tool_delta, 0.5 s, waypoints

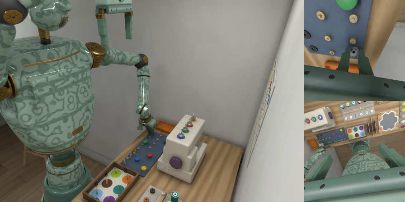R -101 135 669, 5 100 -3, -50 0 -87, 110. L 28 816 1116, 26 94 21, -77 7 63, 19. Base. Camera 847, 2 46 89, 100 -4 0

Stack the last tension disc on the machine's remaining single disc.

R500500500 L500500509501499500500 B500500500
